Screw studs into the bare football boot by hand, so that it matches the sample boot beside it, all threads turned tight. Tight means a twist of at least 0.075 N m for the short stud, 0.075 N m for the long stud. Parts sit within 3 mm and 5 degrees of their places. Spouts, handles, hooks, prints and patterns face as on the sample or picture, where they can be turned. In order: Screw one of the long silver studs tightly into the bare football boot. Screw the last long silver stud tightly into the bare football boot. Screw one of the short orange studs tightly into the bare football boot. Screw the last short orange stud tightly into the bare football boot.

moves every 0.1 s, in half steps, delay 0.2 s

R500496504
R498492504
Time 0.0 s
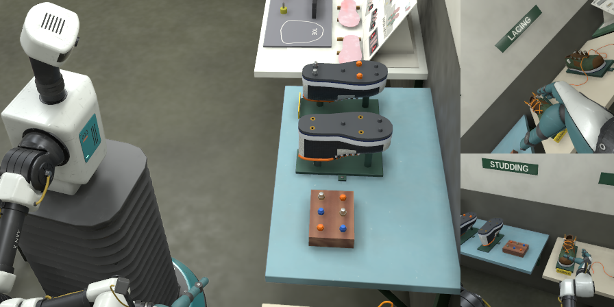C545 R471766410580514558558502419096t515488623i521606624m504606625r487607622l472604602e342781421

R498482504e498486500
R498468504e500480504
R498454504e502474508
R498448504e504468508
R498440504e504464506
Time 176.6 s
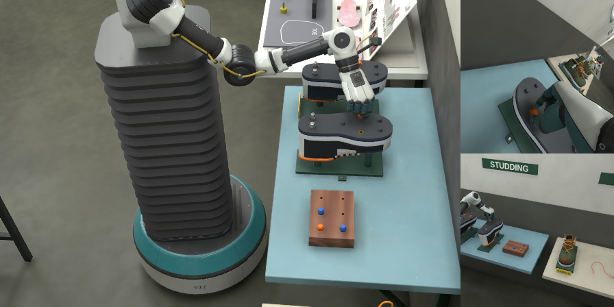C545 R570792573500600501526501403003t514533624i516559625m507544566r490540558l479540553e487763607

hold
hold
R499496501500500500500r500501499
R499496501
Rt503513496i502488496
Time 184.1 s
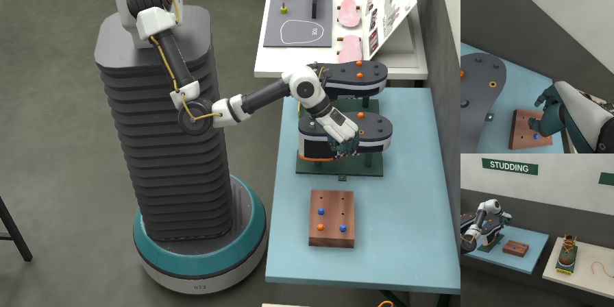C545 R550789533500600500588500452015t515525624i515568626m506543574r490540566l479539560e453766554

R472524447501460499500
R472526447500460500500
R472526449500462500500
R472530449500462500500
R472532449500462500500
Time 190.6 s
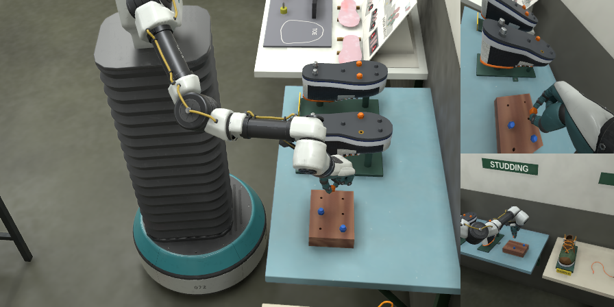C545 R544800516500600499574500567003t515534624i516561625m506545563r490542556l478542551e460748539

R545446584500460500500
R547452585500462500500
R547460585500464500500
R545468584501464501500
R541478576501468501500
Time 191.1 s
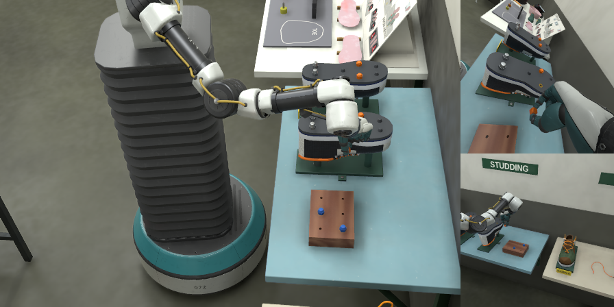C545 R556787537500600499546500589003t515535624i516561625m506545563r490542556l478542551e478747551

R532490563500474500500
R522500547499482499500
R514504533
R508504520500498500500
hold
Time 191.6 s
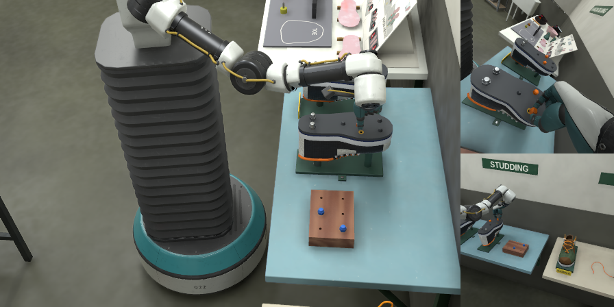C545 R567783555500600500521500598003t515535624i516561625m506545563r490542556l478542551e495740565

hold
hold
Rt502511497r500501500
hold
R494496503
hold
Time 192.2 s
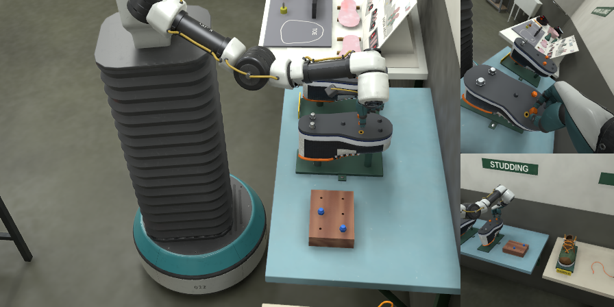C545 R568784557500600500520500598003t515535624i516561625m506545563r490542556l478542551e496739567

hold
hold
R497506503
R497514503
R497518503
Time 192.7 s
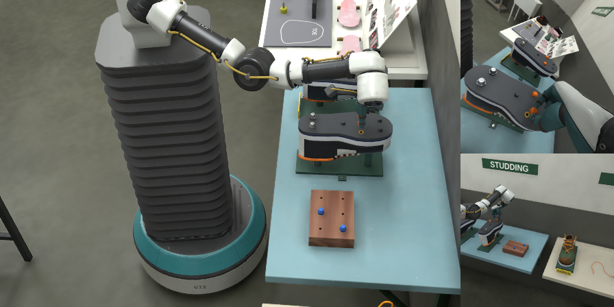C545 R568784557500600500520500598003t516535624i516561625m506545563r490543556l478542551e496739567

R497516503
R497512503
R497508503
R497504503
R496502504
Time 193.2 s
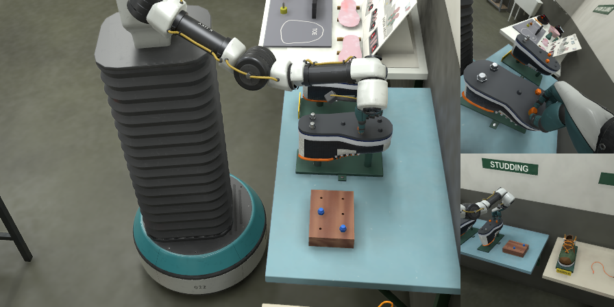C545 R568789557500600500520500598003t516535624i516561625m506545563r490543556l478542551e496739568

R496502504
hold
R496498504
hold
hold
R497498503499512499500t502513495i501488496
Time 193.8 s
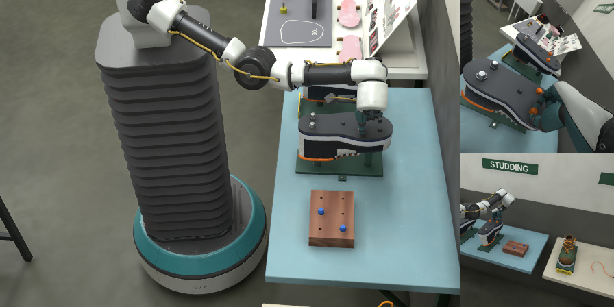C545 R568791557500600500520500598003t515534624i516561625m506545563r490543556l478542551e496739568

R496498501499526499500t503517493i502484494
R496498501500546500500t503518493
R496498501500564500500i503483494
R496498501500582500500
R494498503500594500500t502518494
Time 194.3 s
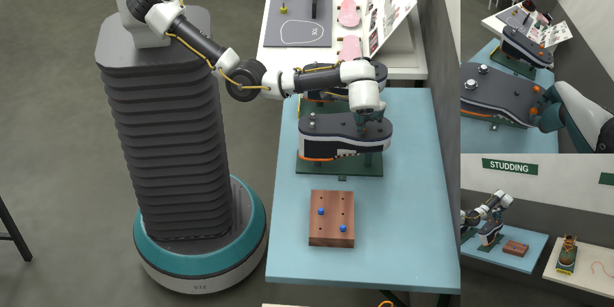C545 R568791557500600500543500590003t516535624i516560625m506545563r490543556l478542551e490747566

R496498504500600500500
R497498503500604500500
R497498503500606500500
R497498503499606499500
R497498503499606499500
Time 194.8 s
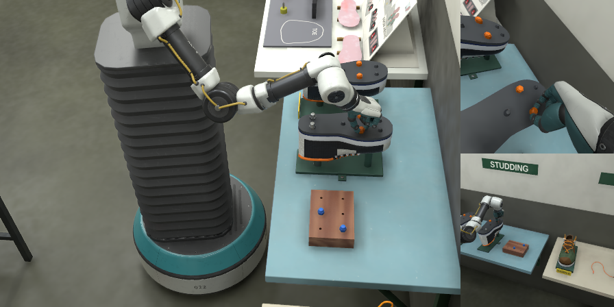C545 R568791557499600500597501525003t515535624i516561625m506545563r490543556l478542551e473764566

R497498503499606499500
R497498503499606501500
R499498501499608501500
R500498503499606501500
R497496503499606501500
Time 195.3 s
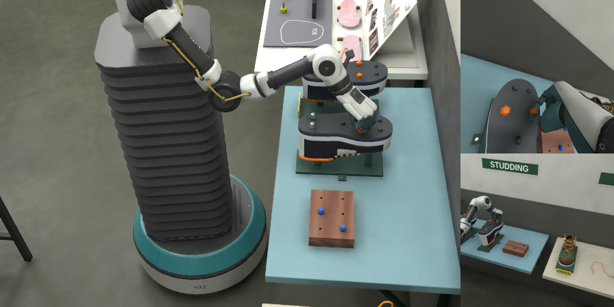C545 R568791557500600501577501436003t516535624i516561625m506545563r490543556l478542551e474771585

R497494503499606501500
R499494501499602501500
R499492501499590501500
R497490503497574500500
R497490503497544500500
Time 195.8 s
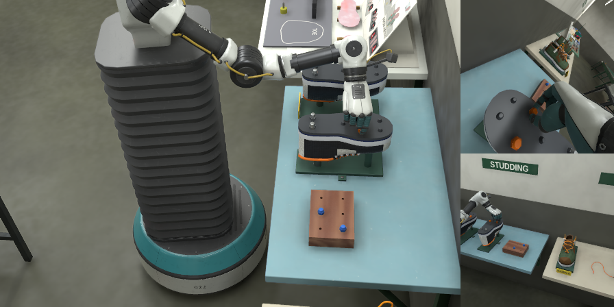C545 R568791557500600501493501400003t515534624i516560625m506545563r490543556l478542551e490760597

R497490500500518500500
hold
hold
R499492501499496499500t502515495i502487495
R499490501499490499500t501506498i501495498
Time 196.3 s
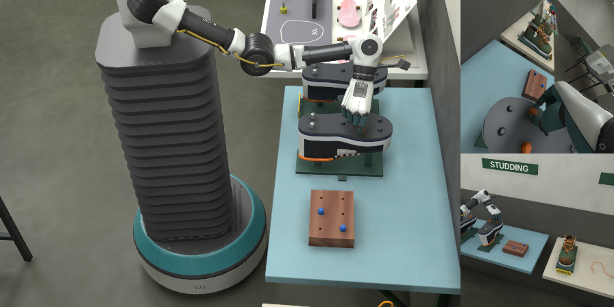C545 R568791557499600500466500406003t516534624i516560625m506545563r490543556l478542551e498750598

R496490501500478500500t500499500i500501500
R497490500500464500500t500497500i500503500
R497498503500434500500t500494500i500506500
R499500501500408500500t499492500i499505500m500499505r500500503l500499501
R497500503500396500500t499495500i499504500m500499504r500500504l501498505
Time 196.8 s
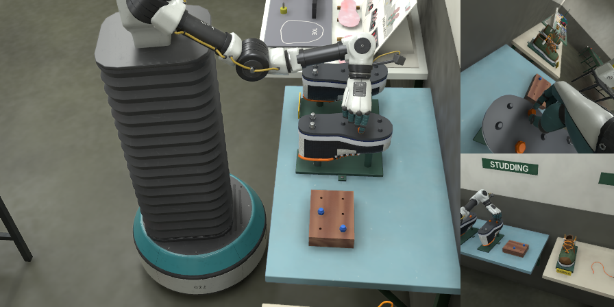C545 R568789557500600500487500401006t516532624i516562625m506545563r490543556l478542551e495755598

R499498501500394500500i499502501m500500505r500499504l500499504
R499496501500396500500m500500503r500496505l500499503
R499496501500394500500r500498505l500500502
R499498501500394500500m500500502r500498503
R500498503501392499500m500500502r500500502l501500502
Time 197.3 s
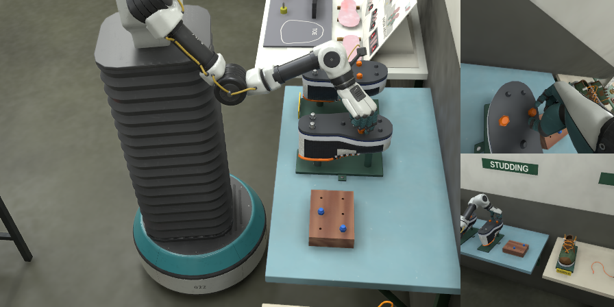C545 R568790557499600500572500431014t515526624i515568626m506544569r490540563l478540555e478769590

R498498504501394499500m500500502r500500502
R497498503501394499500m500500502l500500502
R499496501501394501500m500500502l500500502
R500496503501396501500m500500502
R500498503503396500500m500500502
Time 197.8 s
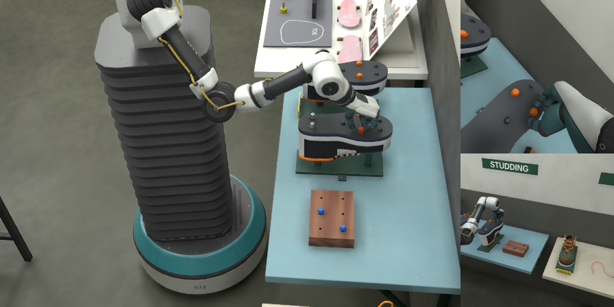C545 R568790557500600499598500521014t515526624i515567626m506543572r490540566l478539558e471768569

R499498501503400500500
R499496501503414500500
R497496506500432500500
R496498504500442500500
R496498504500450500500
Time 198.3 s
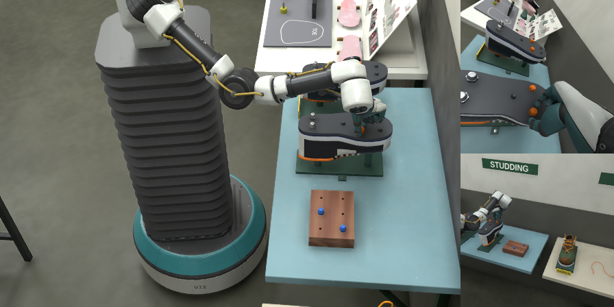C545 R568791557500600500548500588014t515526624i515567626m506543574r490540566l478539559e485752564

R496496501500468500500
hold
hold
Rt500501500i500497500
Rt500505500i500494500
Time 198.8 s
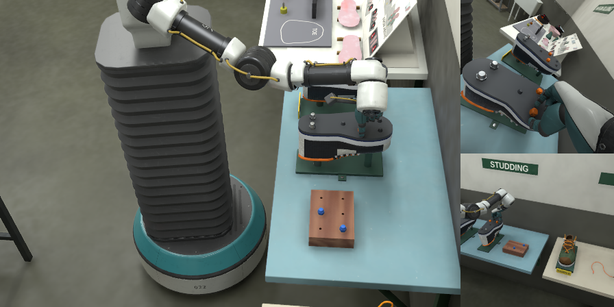C545 R568791557500600500520500598014t515526624i515567626m506543574r490540566l478539559e496739568

R496496504499504499500i500494500
R497496506500506500500t500505500i500493500
R497496503500508500500t500504500i501493500
R499494501500512500500t500504500i500498499
R496496501500520500500t500505498i501492497r500500499
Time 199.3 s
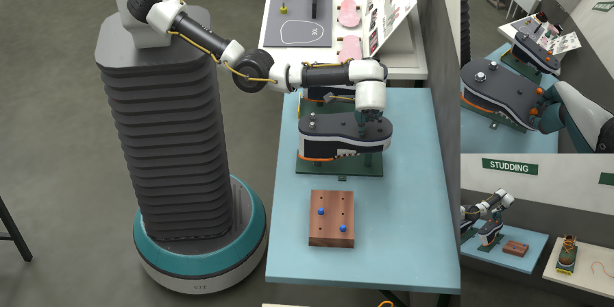C545 R568791557500600500523500597006t515531624i515560626m506543574r490540566l478539559e495741568

R497496500500536500500t501511496i502486495m500500497r500500497l501500498
R496496501500552500500t502516494i503481493
R496496501499572499500m500500497r500500497l501501497
R496496501499588499500m500500497r500500497
R497496500500598500500m500500497r500500497l501500498
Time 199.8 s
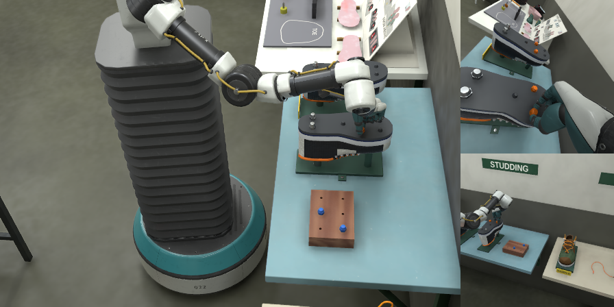C545 R568791557500600500552500585003t514533624i516559626m506543571r490540564l479540557e487750565

R497496500500602500500m500500497r500500497l500500498
R496496501500608500500
R496496501500606500500m500500497r500501497l500500498
R496496501499606501500
R496496501499608501500m500500497r500501498l500501498
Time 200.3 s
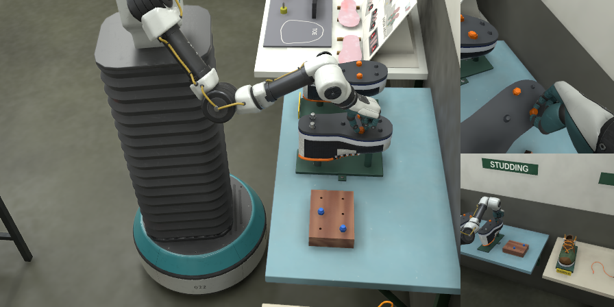C545 R568791557500600501599500511003t514533624i516559626m507544567r490540560l479540554e471766568

R496496501497608500500
R496496501497608503500
R497496503497608503500m500501498r500501499l500501499
R497496503499606501500
R497496503499606501500
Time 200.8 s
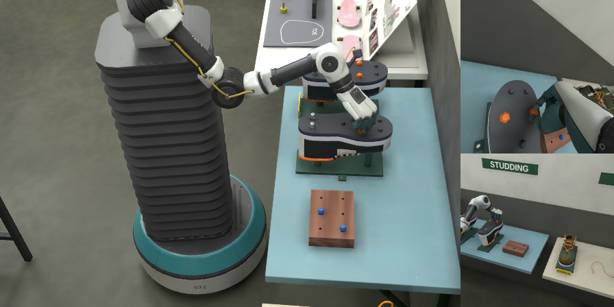C545 R568791557500600501565501424003t515533624i516559626m507544564r490541557l478541552e476770588

R497496503499604501500t502515495r499501499
R496496504499592501500
R496494504499576501500
R497494503500548500500
R497494503500520500500
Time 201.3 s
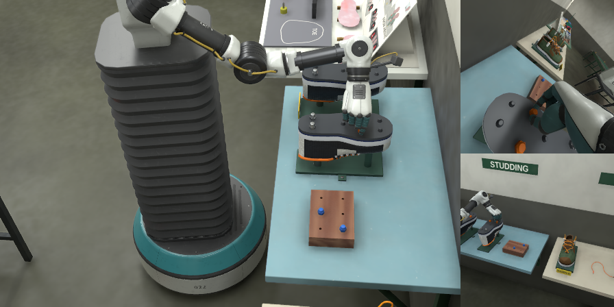C545 R568791557500600500481500402004t515532624i516558626m507545563r490542556l478542551e493757598

hold
hold
R497494503500496500500t502514496i503485495r500501500
R497494503500490500500t501506498i501494498
R497492503500478500500t500499500i500501500r500499500
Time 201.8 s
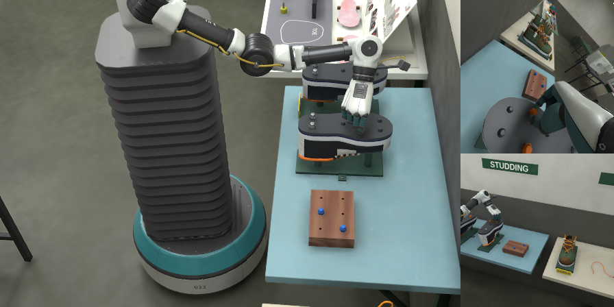C545 R568791557500600500466500406004t515532624i516558626m507545563r489542556l478542551e498750598

R497492503500462500500t499497500i499503500r500499500
R499494501501434499500t499495500i499504500
R499496501501410499500t499494500i499507499m500499504r500500503l501498502
R499496501500398500500t500497500i500507499r500499504l500499503
R499496501499396499500i500504500m500499508r500497504l501498505
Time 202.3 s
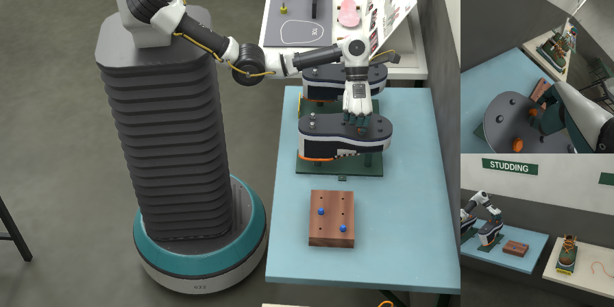C545 R568790557500600501504501400011t515528624i515563626m507545563r490542556l478542551e491758598

R499496501499394499500i500501500r500499506l500499504
R499496501500394500500i500499500m499500506l500500503
R499496501500394500500m499500502l500500502
R500496503501394499500m500500502r500500502
R500498503501394499500l501500501
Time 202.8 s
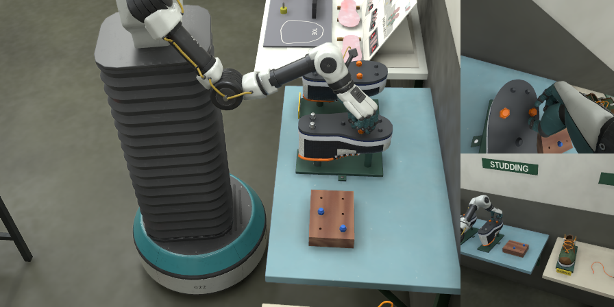C545 R568790557499600500584501446015t515526624i515568625m506543572r490540564l478540557e476771587

R499496501500394500500m500501502l501500501
R497496503501394501500
R497496503503394500500l500499501
R499496501503396500500
R499496501503400500500
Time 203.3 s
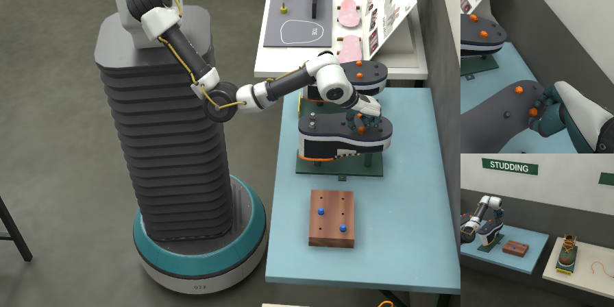C545 R568790557499600499592501539015t515526624i515568625m506544574r490540566l479540559e472765567

R498496504501416501500
R497498503500432500500
R497498503500440500500
R496496501500448500500
R496494504500470500500
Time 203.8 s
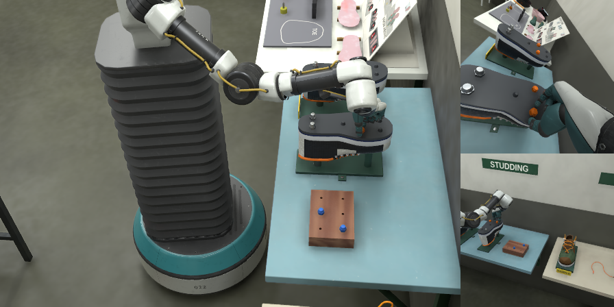C545 R568791557500600500538500593015t515526624i515568625m506544574r490540566l478539559e488749565

hold
hold
hold
hold
R497496503500502500500t500504500i500495500
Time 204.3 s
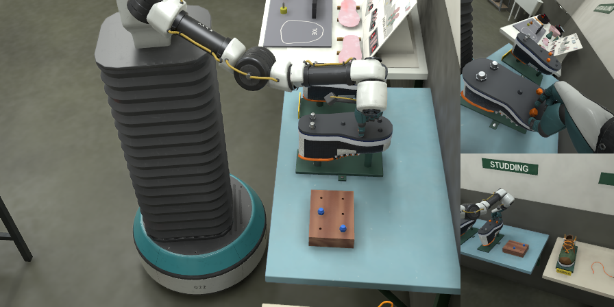C545 R568791557500600500520500598015t515526624i515568625m506544574r490540566l478539559e496740568

R497496503500504500500
R497496503500506500500i500495500
R496496501500508500500t500503500i500495500
R496496501499512499500i501495500
R497496503499520499500t500503500i501495500
R497496503500534500500t500503501i500500499
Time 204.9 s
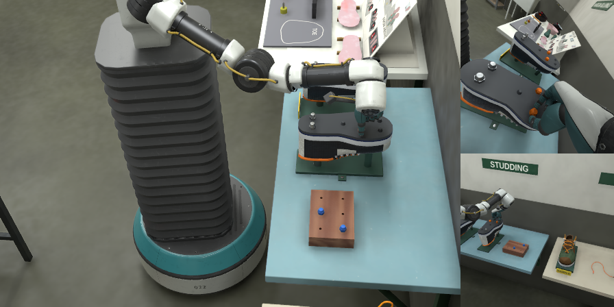C545 R568791557500600500524500597008t515530624i515562626m506544574r490540566l478539559e495741568

R496498501500550500500t500501500i500496499
R497498500500572500500t501508498i501490497m500500498r500501499l501500499
R499496501500588500500t502513495i503483494m500500497r500500497l501500497
R497498500500598500500t502515494i503482493m500500497
R496498501500602500500t502516494i503481493m500500497r500500497l501500497
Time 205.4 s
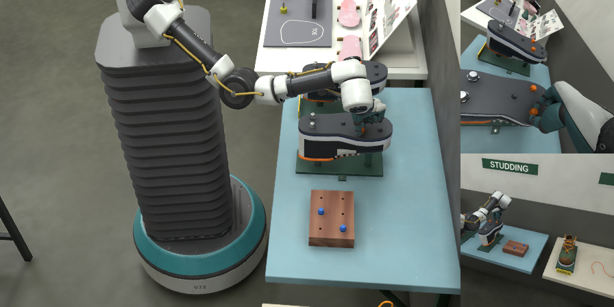C545 R568791557500600499559501581005t515532624i516560626m506544574r490540566l479539559e483754564

R496496501499606499500m500500497r500500497
R499496501499606499500t502515495m500500497l501501498
R499496501500606500500m500500497r500500497l500500498
R496496501499606501500
R496496501499606501500m500500497r500501497l500500498
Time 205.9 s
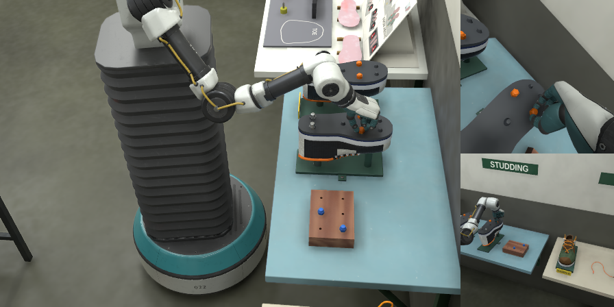C545 R568791557500600500600500501004t515533624i516559625m506544569r490540561l479539555e471769571

R496496501499608501500
R496496501497608503500m500500497r500501498l500501498
R497496503498606504500
R497496503500606503500m500501497r500501499l500501499
R496496504500606500500
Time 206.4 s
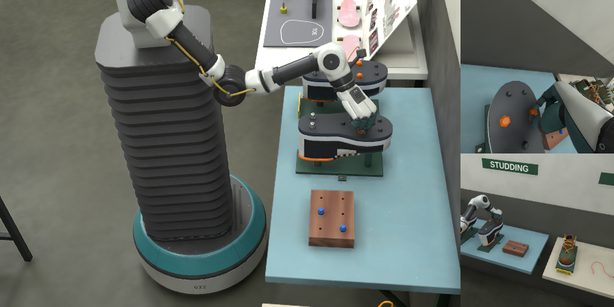C545 R568791557500600501557500418004t516533624i516558625m506545565r490541557l479540552e479769592

R496496504497594500500
R497496503499576501500t500517495i503483494r499502499l500501500
R497496503500548500500
hold
hold
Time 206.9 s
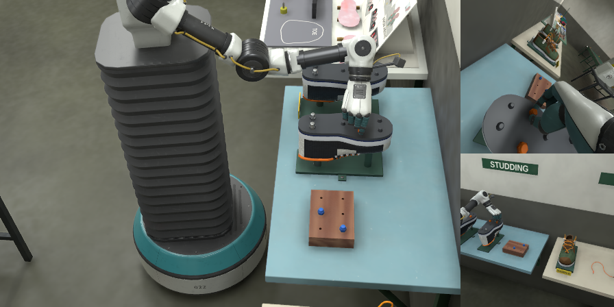C545 R568791557500600500474500403005t516532624i516558625m506546562r490542556l478541551e496753598

R497496503500500500500
hold
hold
R497496503500496500500t502515495i502485494
R497494503500490500500t501506498i501494498
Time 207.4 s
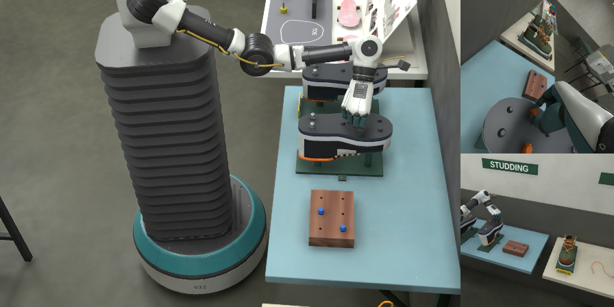C545 R568791557500600500466500406005t515532624i516558626m506546562r490543556l478542551e498750598

R497494503500478500500t500499500i500501500
R497494503500464500500t499497500i500503500
R497494503501436499500t499495500i500504500
R499494501501410499500t500493500i500508499m500499504r500498504l501498502
R499496501500396500500t500497500i499507499m500500505r500499503l501497503
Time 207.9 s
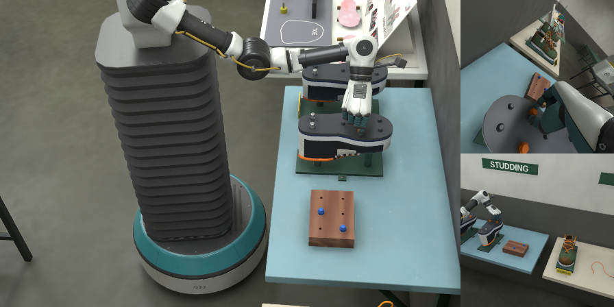C545 R568791557499600500481500402008t515531624i516561626m506546562r490543556l478542551e494755598

R499496501499394499500i499504500m500499504r500498507l500499505
R499496501499394499500i499500500m500499506l500500504
R499496501500394500500i500499500m500500504r500500504
R499496501500394500500m500501504r500500502l501500502
R500496503500394500500m500500502r500500502
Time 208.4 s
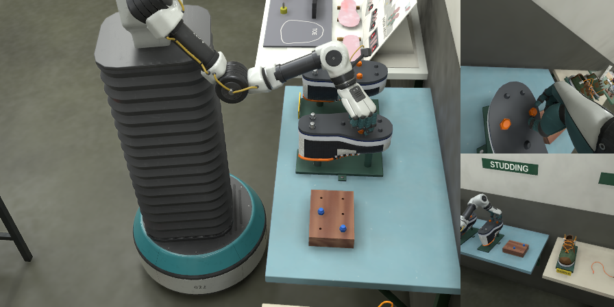C545 R568791557500600500565500424015t515526624i515569625m507544568r490540563l478540556e478770590

R500496503501392499500m500500502l500500502
R499496501503392500500
R499496501503394500500m500500502l500500501
R499496501503394500500
R497496503503396500500
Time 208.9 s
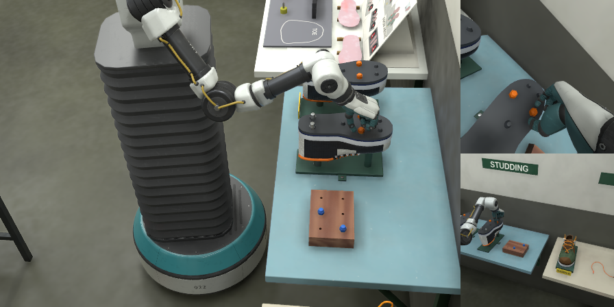C545 R568791557499600499599501512015t515526624i515568625m507544573r490541566l478539559e471767570

R497496503501400499500
R499496501500416500500
R499496501500432500500
R497496503500442500500
R496496504500450500500
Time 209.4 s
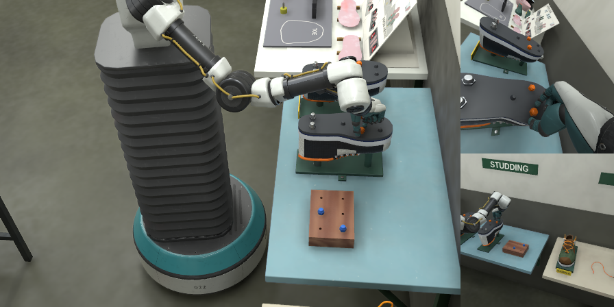C545 R568791557500600499553500585015t515526624i515568625m507544574r490541566l478539559e485752564

R496496504500468500500
hold
hold
hold
R496494501500502500500t500505500i500496500
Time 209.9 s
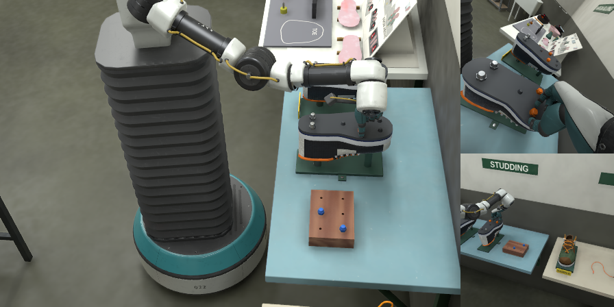C545 R568791557500600500520500598015t515526624i515568625m507544574r490541566l478539559e496740568

R497494503500504500500
R497496503500506500500t500504500i500496500
R497496503500508500500t500504500i500495500
R497496503500512500500t500504500
R497496503500520500500t500504500i501495500
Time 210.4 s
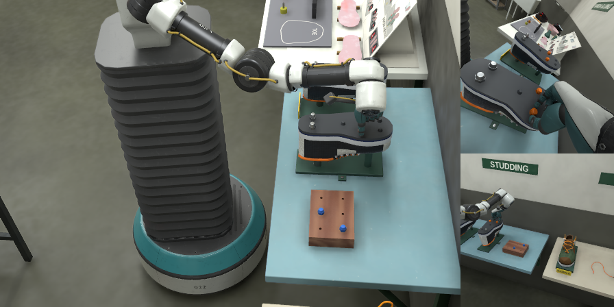C545 R568791557500600500523500597008t515531624i515564625m507544574r490541566l478539559e495741568

R497496503499536499500t500501500i500499500
R496498501499552499500t501507498i501493498m500499499l501500499
R496498501500572500500t502514495i502487495m500500497r500500497l501500497
R497498503500586500500t503517494i503483494
R497496503500598500500m500500497r500500497l501500497
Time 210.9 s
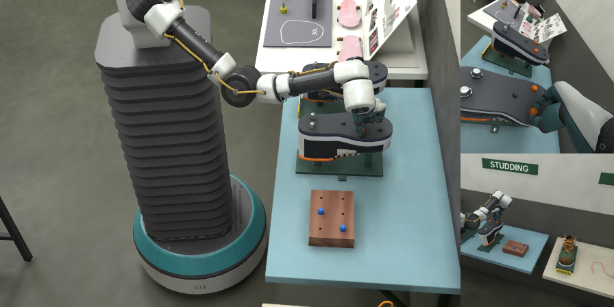C545 R568791557500600499553500585004t515533624i516561626m507544574r490541565l479539559e487751565

R497496503500604500500i503483494m500500497r500500497l501501498
R497496503500606500500m500500497l501501498
R497496503500606500500m500500497r500500497l500500498
R497498503500606500500
R497498503499606501500t503516495m500500497r500501497l500500498
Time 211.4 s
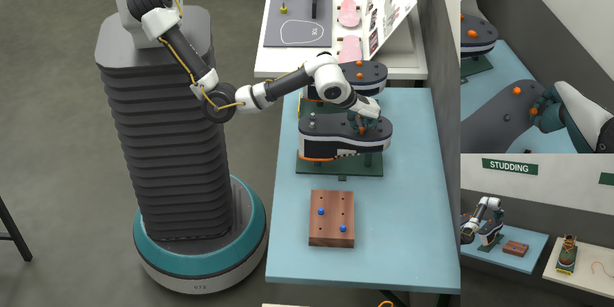C545 R568791557499600500599501511003t515534624i517560626m507544568r490540561l479540554e471766568

R497496503499606501500
R499496501499608501500m500500497r500501498l500501498
R499498501497608503500
R498496504497606503500
R498496504499606501500t503517494m500501499r500501499l500501499
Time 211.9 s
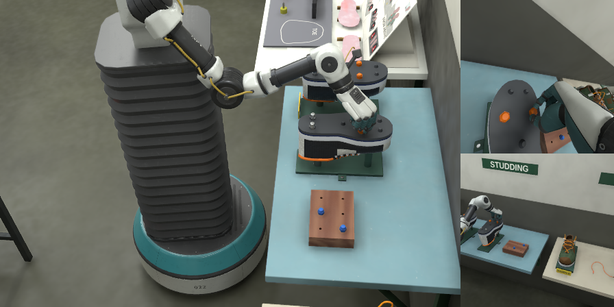C545 R568791557500600501565501424003t515534624i517559625m507544564r490541557l478541552e476770588

R497498503499606501500
R497496503500594503500
R497496503500576503500
R497496503499548501500
R497496503499520501500
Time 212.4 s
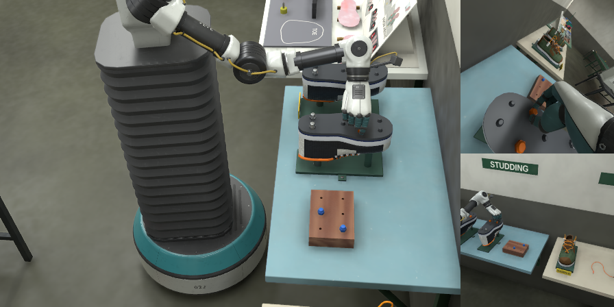C545 R568791557501600501481501402004t515533624i517559625m507545563r490542556l478542550e493757598

hold
hold
R499494501500496500500t503515495i501487495r499501500
R499494501500490500500t501506498i500494498r500501500
R499494501500478500500t500499500i500501500r500499500
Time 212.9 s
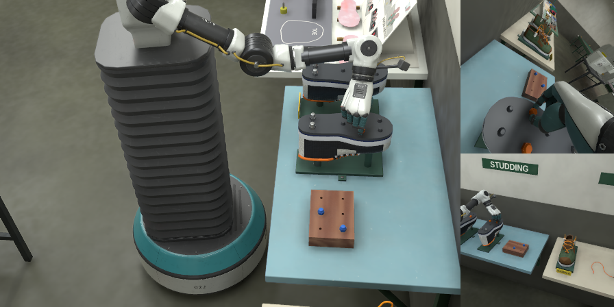C545 R568791557500600500466500406004t515533624i517559625m507545563r490542556l478542550e498751598

R499494501500464500500t500497500i501503500r500499500
R499494501500436500500t500496500i501504500
R499494501500410500500t500494500i500506500m500498503r500499504l501498502
R496496501500398500500t500496500i499505500m500499506r500499503l501498505
R496496501500394500500i498503500m499500506r500499507l500499504
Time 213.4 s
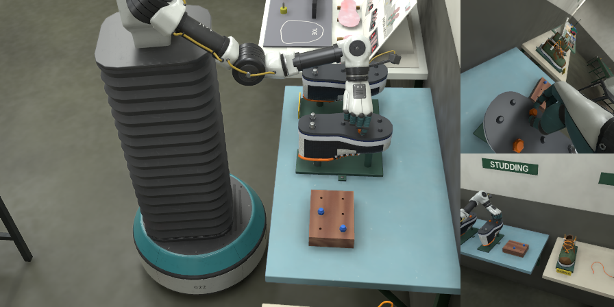C545 R568791557499600501504501400010t515529624i517563625m507545563r490542556l478542551e492758598

R499496501499392499500m499500506l500499502
R500496503501392499500m500500502r500500504l500499504
R500496503501394499500m500500502r500500502
R500496503500394500500m500500502r500500502l501500503
R500496503500394500500
